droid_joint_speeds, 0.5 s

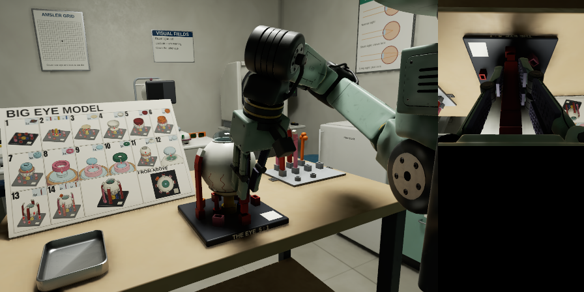R joints 14 109 -56 141 -70 106 -59, 414 237 104, 36 6 -93, -18 98 0, 21. Torso joints 580. Base. Camera -59 412 282, 95 -25 -20, -26 -96 -4

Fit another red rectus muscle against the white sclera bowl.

[0.00, 0.00, -0.04, 0.03, -0.04, -0.02, 0.03, 0.89, 0.000, 0.000, 0.000, 0.000]
